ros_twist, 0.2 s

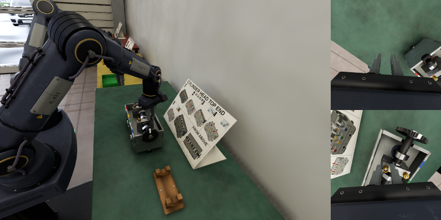R 529 -66 169, 0 0 -100, -94 -34 0, 21. L 473 280 207, 0 0 -100, 49 -87 0, 23. Base. Camera 297 -611 629, 41 71 -58, 88 -46 5

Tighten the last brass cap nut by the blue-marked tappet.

right_twist: {linear: {x: 0.002, y: 0.001, z: 0.003}, angular: {x: -0.01, y: 0.00, z: 2.02}}
right_gripper: {position: 0.021}
left_twist: {linear: {x: 0.000, y: 0.000, z: 0.000}, angular: {x: 0.00, y: 0.00, z: 0.00}}
left_gripper: {position: 0.023}
cmd_vel: {linear: {x: 0.000, y: 0.000}, angular: {z: 0.00}}
